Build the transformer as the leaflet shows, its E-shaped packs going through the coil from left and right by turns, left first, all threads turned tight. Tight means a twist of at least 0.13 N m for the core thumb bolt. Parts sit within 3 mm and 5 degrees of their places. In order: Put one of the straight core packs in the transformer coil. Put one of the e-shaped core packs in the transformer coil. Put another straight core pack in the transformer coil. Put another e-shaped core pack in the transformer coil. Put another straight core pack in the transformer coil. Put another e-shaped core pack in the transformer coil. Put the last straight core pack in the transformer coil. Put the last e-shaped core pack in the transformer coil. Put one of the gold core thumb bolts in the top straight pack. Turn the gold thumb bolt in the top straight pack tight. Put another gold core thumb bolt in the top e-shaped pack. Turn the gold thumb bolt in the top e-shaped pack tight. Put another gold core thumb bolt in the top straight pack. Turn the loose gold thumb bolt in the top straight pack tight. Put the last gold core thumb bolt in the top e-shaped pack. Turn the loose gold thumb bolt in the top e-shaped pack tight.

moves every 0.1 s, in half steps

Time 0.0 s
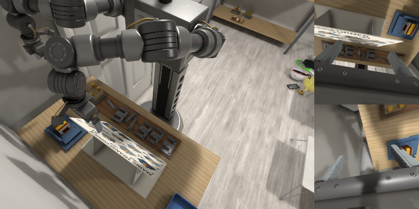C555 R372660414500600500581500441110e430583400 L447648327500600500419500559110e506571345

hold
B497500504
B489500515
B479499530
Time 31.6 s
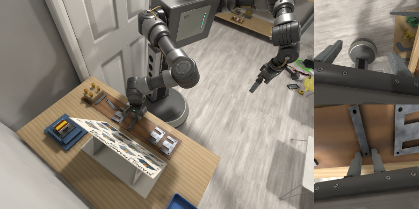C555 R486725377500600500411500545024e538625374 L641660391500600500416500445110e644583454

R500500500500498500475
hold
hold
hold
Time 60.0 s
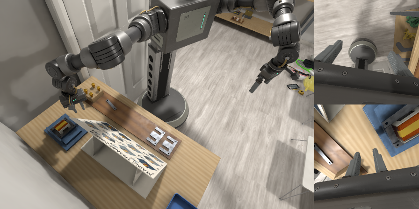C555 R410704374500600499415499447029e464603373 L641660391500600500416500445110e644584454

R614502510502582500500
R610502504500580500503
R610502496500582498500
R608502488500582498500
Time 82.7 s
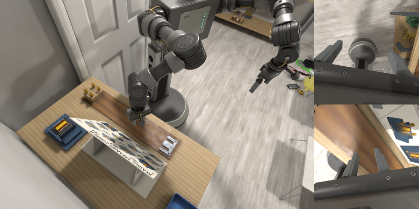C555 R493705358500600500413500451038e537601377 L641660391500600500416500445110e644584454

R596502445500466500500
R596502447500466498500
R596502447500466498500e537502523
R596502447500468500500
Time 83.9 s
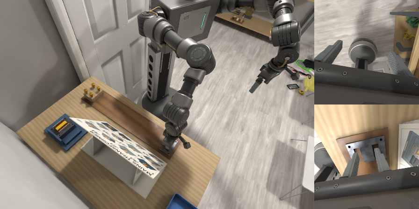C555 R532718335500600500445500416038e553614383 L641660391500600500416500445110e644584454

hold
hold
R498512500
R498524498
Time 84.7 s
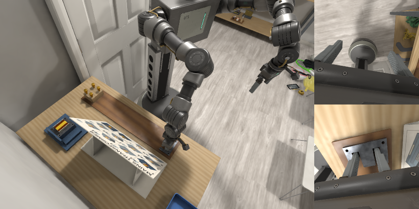C555 R532724335500600500445500416038e552619382 L641660391500600500416500445110e644584454

hold
R500500500500500500462
hold
hold
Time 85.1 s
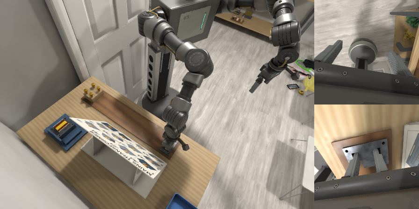C555 R532725335500600500445500416032e552619382 L641660391500600500416500445110e644584454

hold
R500496500
R500480500e500478502
R500458500
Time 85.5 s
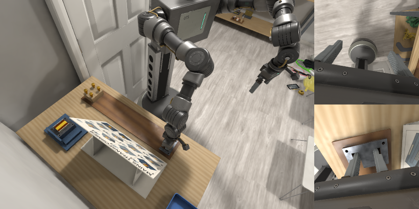C555 R532724335500600500445500416031e552618382 L641660391500600500416500445110e644584454

R500430502
R498412504
R482412511500510500500
R461428523500524500500
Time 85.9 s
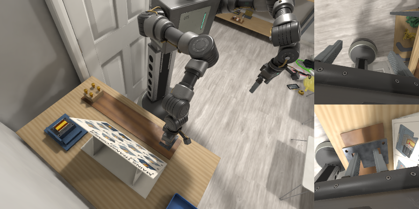C555 R530706337500600500441500419031e553606385 L641660391500600500416500445110e644584454

R435458538502540500500
R414482547502552500500
R402496553500558500500e469476485
R400496553500558500500e463478481
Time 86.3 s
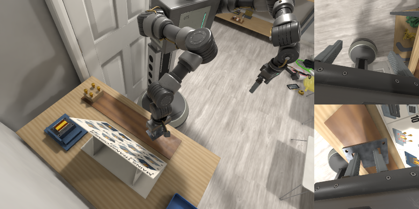C555 R512703346501600500416500446031e549599384 L641660391500600500416500445110e644584454

R404496555500558500500e455486476
R404496555502558502500e451486476
R404498553502558502500e443486474
R404496553500558500500
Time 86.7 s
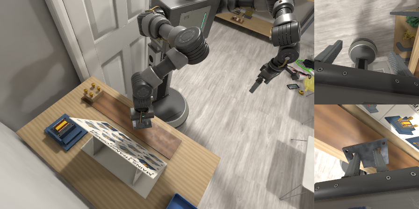C555 R492703357500600500401500485031e538596379 L641660391500600500416500445110e644584454

R404496553500556500500
R404496553500556500500
R404496555502558500500
R404496555500558502500
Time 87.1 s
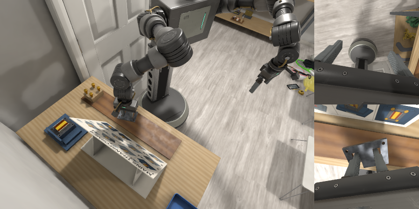C555 R472702368501600500404501526031e523595373 L641660391500600500416500445110e644584454

R402496553500558502500
R400496549500558500500e396496484
R397496540500562500500e390496490
R397498534500562500500e392498496
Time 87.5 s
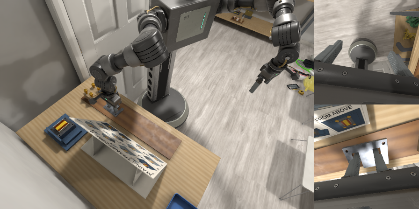C555 R451702377500600500424501565031e502594370 L641660391500600500416500445110e644584454

R395496524502562500500e396500502
R393496516502562500500e400502507
R392494504500564502500e404502513
R392496494500564502500e405502519
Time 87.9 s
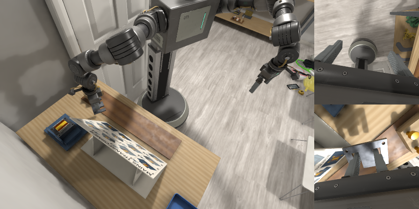C555 R429701380500600500460500592031e480595371 L641660391500600500416500445110e644584454

R392496484500562502500
R395496476500560500500
R395494468498560502500
R397494462498560502500
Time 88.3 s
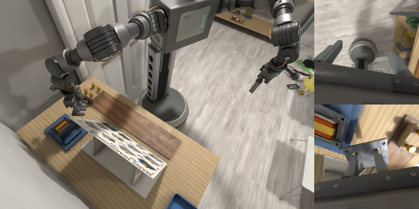C555 R407701375500600500503500600031e461596377 L641660391500600500416500445110e644584454

R399494460498558502500
R399494458500558500500
R401496459500558500500
R405498459498556502500
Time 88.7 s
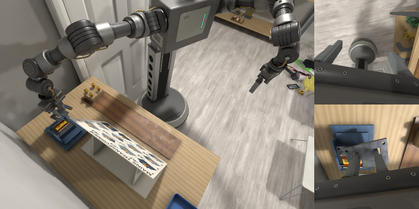C555 R389701367501600501538499592031e442600387 L641660391500600500416500445110e644584454

R427506467498542502500
R455514478498526502500
R478512489498514502500
hold
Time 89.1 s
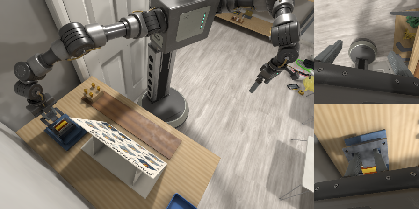C555 R377704363500600500559500581031e431608394 L640660391500600500416500445110e644584454

R502496498500500500500
hold
hold
hold
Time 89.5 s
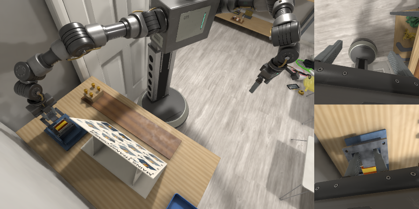C555 R377703362500600500558500581031e431608394 L641660391500600500416500445110e644584454

R502512500
R504526500
R502532500500502500500
R502528498
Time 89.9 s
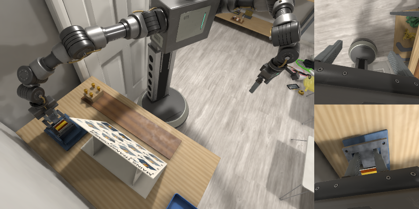C555 R378709362500600500559500581031e430611394 L641660391500600500416500445110e644584454

R500522498
R502516500
R500508500
R500504498
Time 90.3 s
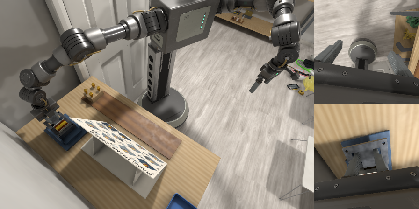C555 R378712362500600500559500581031e429614394 L641660391500600500416500445110e644584454

hold
R504500496
R506500494
R510500492
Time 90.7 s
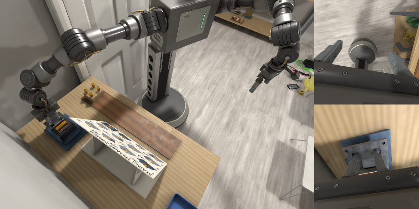C555 R378712361500600500559500581031e429614394 L641660391500600500416500445110e644584454

R512500490
R514500488
R516500487
R516500487
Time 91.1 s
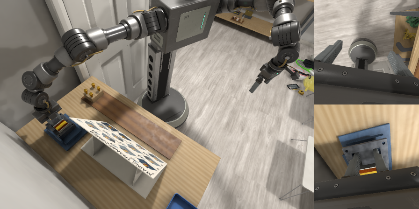C555 R381712359500600500559500581031e431613392 L641660391500600500416500445110e644584454

R514500488
R512500490
hold
hold
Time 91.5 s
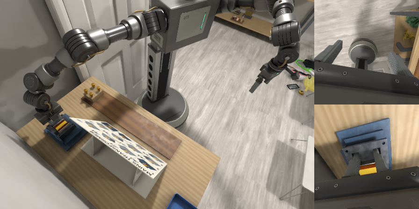C555 R383712358500600500559500581031e433612391 L641660391500600500416500445110e644584454

hold
R500502500500500500510
R500502500500500500506
hold
hold
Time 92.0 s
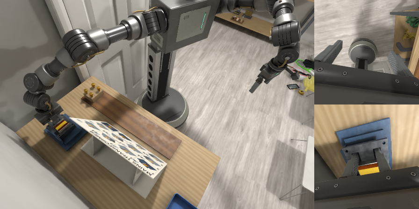C555 R383713357500600500559500581039e433612391 L641660391500600500416500445110e644584454

R500492500
R500482500
R496478504
R490484510
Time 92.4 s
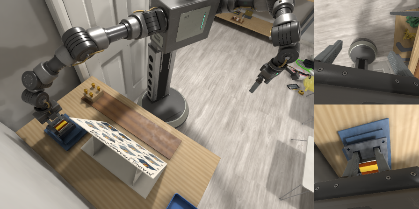C555 R383709358500600500559500581037e433611391 L641660391500600500416500445110e644584454

R473492521
R455500532
R455508532
R473518521
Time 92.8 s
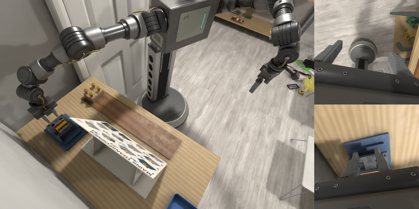C555 R375710364500600500559499581037e428613396 L641660391500600500416500445110e644584454

R496518504
R512510492
R520502487
R523498485
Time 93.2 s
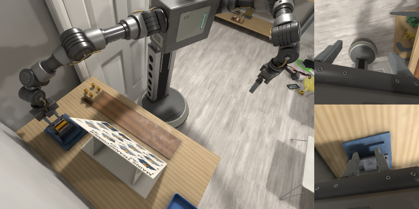C555 R377712362500600500559500581037e428614395 L641660391500600500416500445110e644584454

R521498485
R516498487
R510500492
R508500496
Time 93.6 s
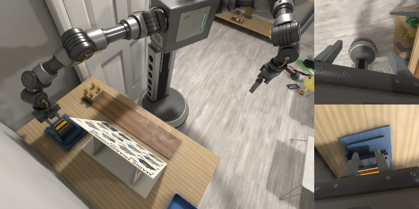C555 R380712360500600500559500581037e431613393 L641660391500600500416500445110e644584454

hold
hold
hold
R496480502
R494462506
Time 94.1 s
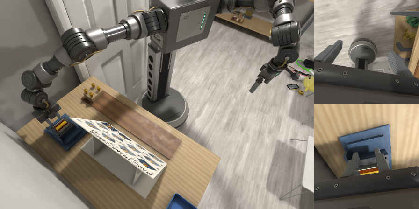C555 R380711360500600500559500581037e431612393 L641660391500600500416500445110e644584454

R498446508500496500500
R506446514500486500500
R523464531500456500500
R540488553500426500497
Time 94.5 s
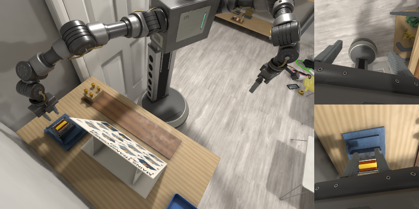C555 R381701363500600500547500588037e434604391 L641660391500600500416500445110e644584454

R552502566500408500500
R556504566500404500500
R556504568502402500500
R554504568502402500500
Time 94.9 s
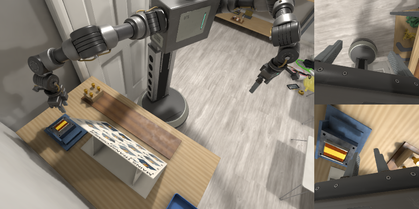C555 R392702376499600500482500598034e447602382 L641660391500600500416500445110e644584454

R556504570502400498500
R556504568502400498497
R556504568500400498500
R554502568500400498500
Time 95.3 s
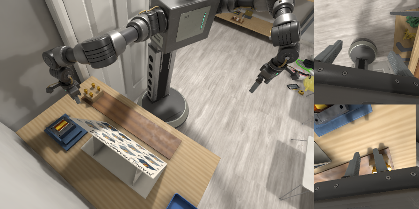C555 R404703390500600500422500563031e457606376 L641660391500600500416500445110e644584454

R554504570500400500500
R552504566500404500500e512498494
R544504554502420498500e504488500
R535502539502440498500
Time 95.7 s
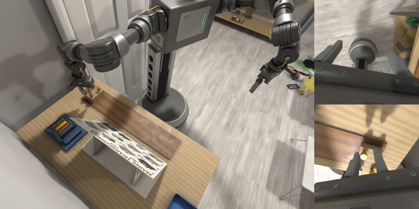C555 R414703403500600500400500502031e460607374 L641660391500600500416500445110e644584454

R517500523502466500500
R506500508
hold
hold
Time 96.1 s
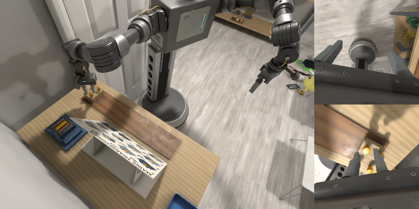C555 R416704406500600500401500487031e461607374 L641660391500600500416500445110e644584454

hold
R500512502
R502526500
R500528500
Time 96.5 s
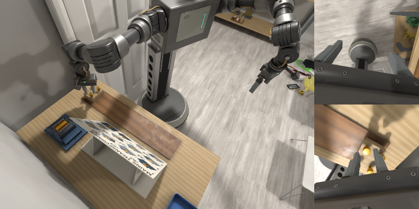C555 R417706406500600500401500487031e460609374 L641660391500600500416500445110e644584454

R500524500
R500516500
R500510500
R500504500
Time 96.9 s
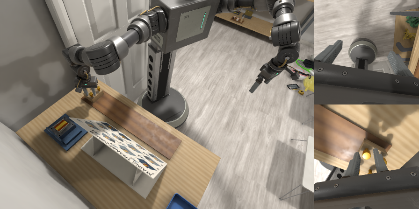C555 R417710406500600500401500488031e459611374 L641660391500600500416500445110e644584454

R500502500500500500468
R500500500
hold
hold
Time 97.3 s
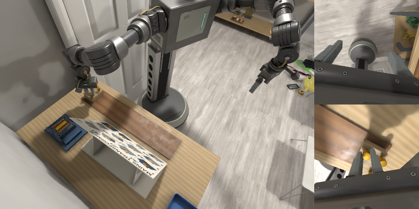C555 R416710406500600500401500488018e459611374 L641660391500600500416500445110e644584454

R502496502
R502488502
R500476500
R500466500
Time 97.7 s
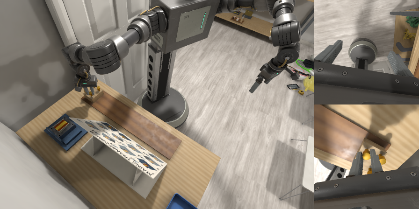C555 R416707406500600500401500488018e459610374 L641660391500600500416500445110e644584454

R500460500
R500460502
R500462500
R500456496498496500500e508452508
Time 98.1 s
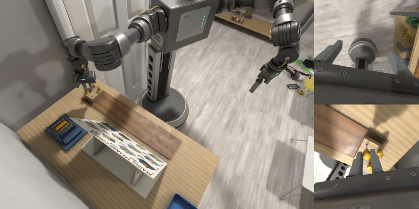C555 R416699406500600500401500487018e461606374 L641660391500600500416500445110e644584454

R496446490500488500500e510442512
R485448465500460500500
R474460437500428500500
R469478415500408500500
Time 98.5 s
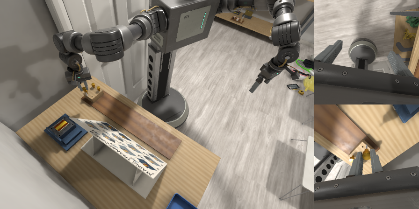C555 R413689397500600500412500453018e464597375 L641660392500600500416500445110e644584454

R467492409500400500500e502486504
R465500409500398500500e490490508
R465500409498398500500
R465500411498398500500
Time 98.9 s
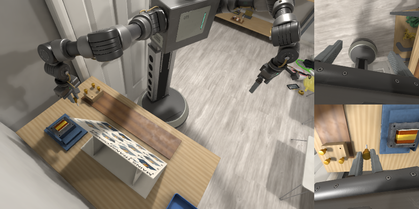C555 R406689378500600500466500406018e463597375 L641660391500600500416500445110e644584454

R467500411498398500500e472516507
R465500409500400500500e464512513
R465500407498398500500e455518516
R465500411498400500500e445524522
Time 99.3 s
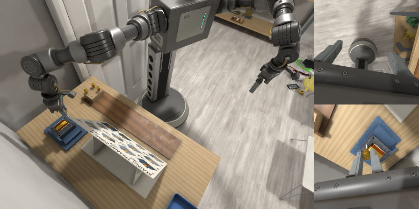C555 R399689359501600501538500407018e456601378 L641660391500600500416500445110e644584454

R467500413498400500500e433532530
R469502419498408500500e425532539
R473508423498414500500e416548547
R478516441498436500500e426560545
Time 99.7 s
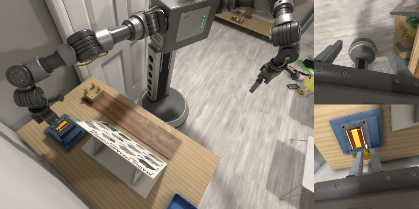C555 R393690342500600501586500448018e440608386 L641660391500600500416500445110e644584454

R483530465498462500500e453558528
R492532486498484500500e480540511
R498518496e494518502
hold
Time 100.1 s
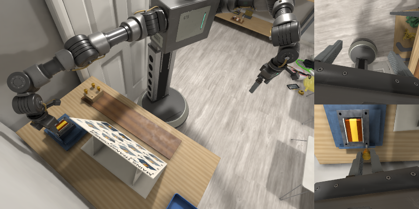C555 R391695339500600500591500459018e434617389 L641660391500600500416500445110e644584454

R502500502500500500500
hold
hold
R502500502
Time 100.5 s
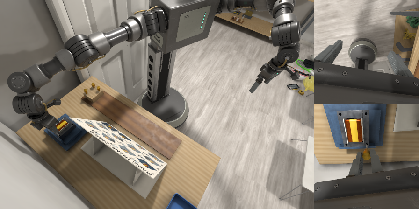C555 R391696339500600500591500459018e434617389 L641660391500600500416500445110e644584454

R504500504
R504502502
R502504502
R500504500
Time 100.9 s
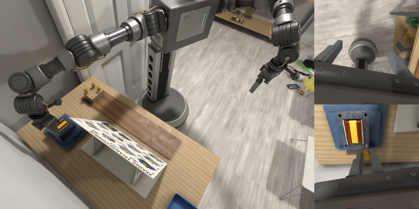C555 R391696340500600500591500459018e435617388 L641660391500600500416500445110e644584454

R500504500
R500504500
R500506500
hold
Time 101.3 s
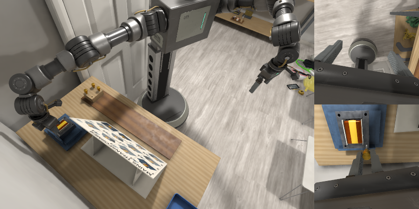C555 R391697340500600500591500459018e435617389 L641660391500600500416500445110e644584454

hold
hold
R502504502500486500500
R502510502500472500500
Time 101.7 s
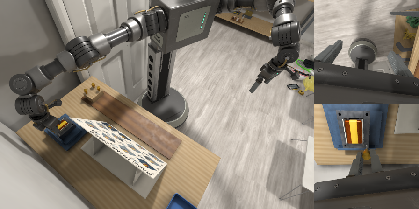C555 R392698340500600500594500465018e435618389 L641660391500600500416500445110e644584454

R500514500500458500500
R500516500500448500500
R500518502500444500500
R500518502500446500500
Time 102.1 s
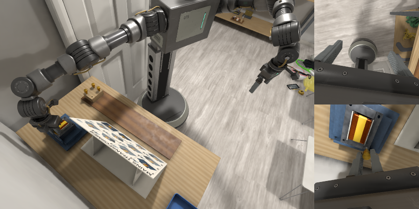C555 R391702340500600500600500500018e433623390 L641660391500600500416500445110e644584454

R502516502500458500500e492524508
R502512500500474500500e490526510
R500508502e492518508
R500506502e494512506
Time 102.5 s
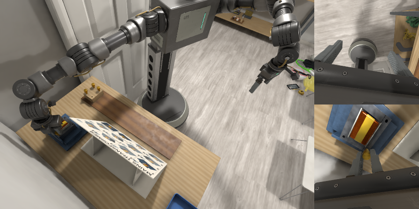C555 R391705340500600500599500517018e431627391 L641660391500600500416500445110e644584454

R500504502
R500504500500508500500
R502502502500548500500
R502502500500594500500
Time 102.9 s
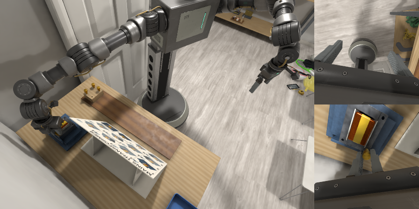C555 R391705340500600500600500495018e432627391 L641660391500600500416500445110e644584454

R502502500500618500500
R502502500500622500500
R500502500500626500500
R500502500500624498500
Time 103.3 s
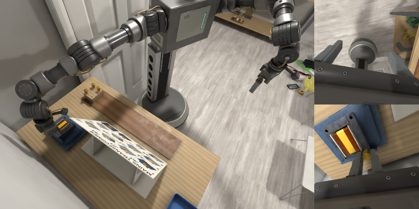C555 R391705340500600500560500420018e435622388 L641660391500600500416500445110e644584454

R500502500500624498500
R500502500500624500500
R500502500500622500500
R498502500500622500500
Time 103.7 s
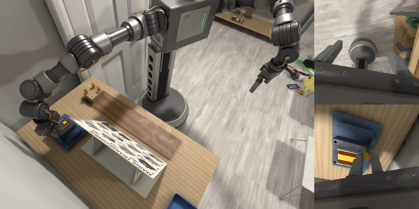C555 R392705340500600500477500403018e437616387 L641660391500600500416500445110e644584454

R498502500500622500500
R498502502500622500500
R498502502500624500500
R498502502500624500500
